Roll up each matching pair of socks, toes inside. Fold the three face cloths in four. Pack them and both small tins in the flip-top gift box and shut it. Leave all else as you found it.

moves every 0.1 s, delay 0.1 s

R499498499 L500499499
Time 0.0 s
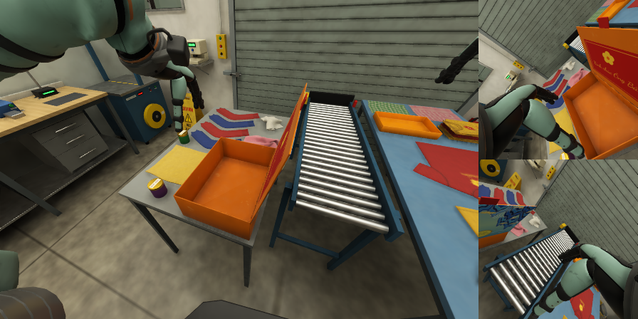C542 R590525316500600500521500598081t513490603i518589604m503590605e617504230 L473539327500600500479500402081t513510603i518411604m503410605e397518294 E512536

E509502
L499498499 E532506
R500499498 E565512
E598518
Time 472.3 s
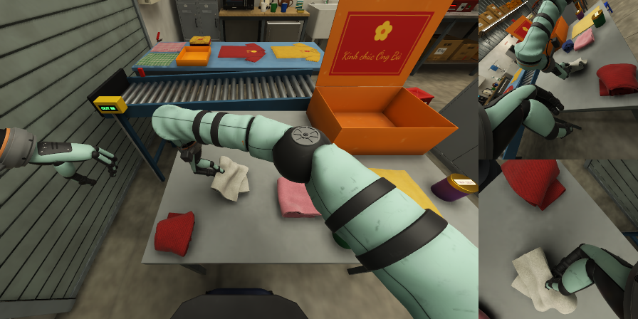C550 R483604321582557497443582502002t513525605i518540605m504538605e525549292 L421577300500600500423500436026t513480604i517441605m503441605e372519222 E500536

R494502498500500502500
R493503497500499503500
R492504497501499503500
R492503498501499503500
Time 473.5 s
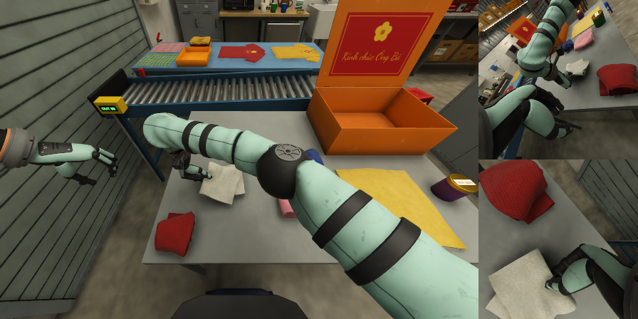C550 R473610320575566499434575500002t513525605i518540605m504538605e519555288 L422577300500600500423500436026t513480604i517441605m503441605e372519222 E500536

hold
hold
R503499499500499500500e499497500
R504500499500497500500e500496501
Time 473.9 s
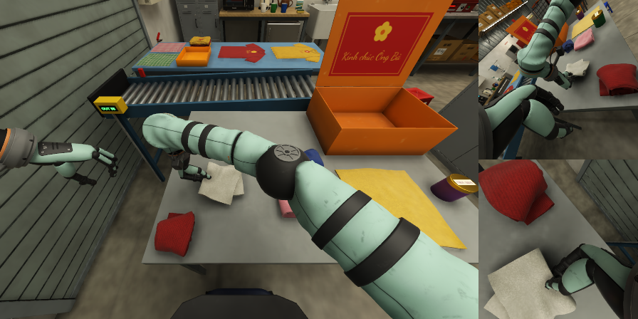C550 R472610320575567500433575500002t513525605i518540605m504538605e518555287 L422577300500600500423500436026t513480604i517441605m503441605e372519222 E500536

R504500499500497500500e500498500
R503500499500497500500e500499499
R503500499e499500499
hold
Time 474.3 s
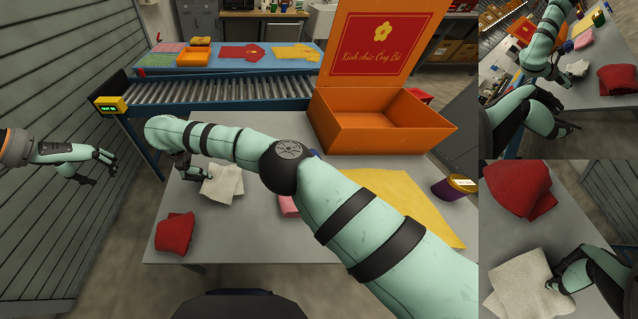C550 R473611320575567503434575497002t513525605i518540605m504538605e520553288 L422577300500600500423500436026t513480604i517441605m503441605e372519222 E500536

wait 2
R501498498t505540479i496477486m501489493
Rt502524491i499494497m500502498
Rt500502498i500512500m500512499
Rt499493500i500518501m500516500
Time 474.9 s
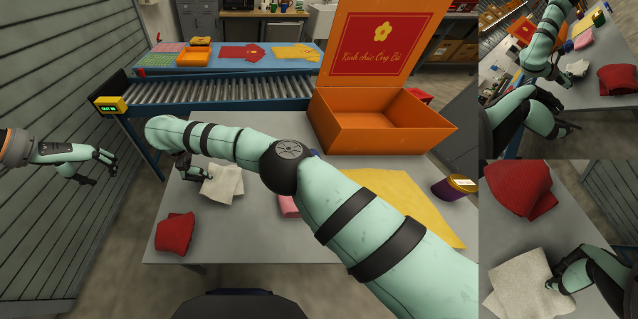C550 R473611320575567503434575497004t513526605i518543606m503542605e520553288 L422577300500600500423500436026t513480604i517441605m503441605e372519222 E500536

Rt499491500i499518499m500517500
Rt500492500m500513500
Rt500497500i500504499m500505500
Ri500499500
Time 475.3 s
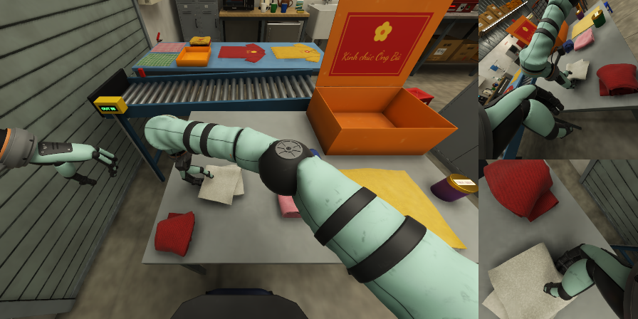C550 R473611320575566503434575497030t513519604i517562605m503561605e520553288 L422577300500600500423500436026t513480604i517441605m503441605e372519222 E500536

Rt500501500
R501497499e497495498
Re497495498
hold
R501497498
